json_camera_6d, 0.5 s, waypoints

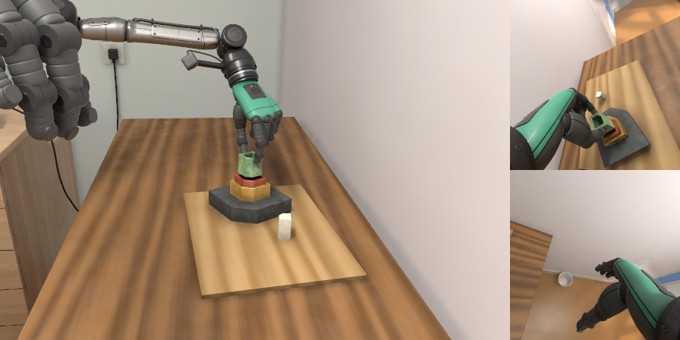R -157 -43 268, -3 92 40, 95 14 -27, 96, tips 15 -12 123, 21 106 124, 4 106 125, -13 107 122, -28 104 102. L -8 -31 878, -4 92 39, -56 -34 75, 16, tips 15 -26 124, 15 -68 125, 6 -45 63, -10 -43 56, -22 -41 51. Base. Camera 1252, 3 -92 -40
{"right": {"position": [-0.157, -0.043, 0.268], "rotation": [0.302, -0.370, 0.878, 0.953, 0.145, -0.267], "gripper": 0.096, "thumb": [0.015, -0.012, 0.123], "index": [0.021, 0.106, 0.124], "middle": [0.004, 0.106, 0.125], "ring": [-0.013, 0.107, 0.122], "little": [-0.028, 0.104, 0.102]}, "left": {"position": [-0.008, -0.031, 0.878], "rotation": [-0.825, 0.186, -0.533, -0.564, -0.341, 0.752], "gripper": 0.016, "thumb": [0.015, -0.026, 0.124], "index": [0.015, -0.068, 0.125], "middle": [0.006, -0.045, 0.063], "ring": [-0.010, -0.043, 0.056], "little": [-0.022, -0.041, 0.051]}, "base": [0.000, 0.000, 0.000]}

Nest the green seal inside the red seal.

{"right": {"position": [-0.157, -0.043, 0.268], "rotation": [0.302, -0.371, 0.878, 0.953, 0.143, -0.267], "gripper": 0.096, "thumb": [0.015, -0.012, 0.123], "index": [0.021, 0.106, 0.124], "middle": [0.004, 0.106, 0.125], "ring": [-0.013, 0.107, 0.122], "little": [-0.028, 0.104, 0.102]}, "left": {"position": [-0.009, -0.032, 0.883], "rotation": [-0.826, 0.202, -0.526, -0.563, -0.317, 0.763], "gripper": 0.000, "thumb": [0.018, -0.050, 0.116], "index": [0.019, -0.045, 0.117], "middle": [0.006, -0.045, 0.063], "ring": [-0.010, -0.043, 0.056], "little": [-0.021, -0.041, 0.051]}, "base": [0.000, 0.000, 0.000]}
